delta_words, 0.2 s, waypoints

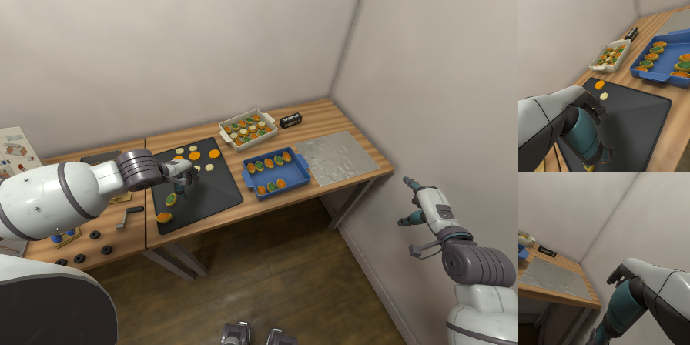R 480 583 317, 9 83 55, 14 -56 82, 86, tips 21 -14 152, 22 130 153, 9 54 93. L -254 620 387, 2 100 -10, -8 -10 -99, 54, tips 21 -21 154, 34 -95 154, 9 -95 154. Base. Head 9 53. Camera 1519, 0 80 60, 100 0 0

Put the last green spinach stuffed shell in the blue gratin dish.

R right 0 tipaway 0 open 1t500500500i500500500m500500500 L left 48 down 10 near 9 tipaway 3 cw 3 close 1t500500500i500499500m500500500 B500500500
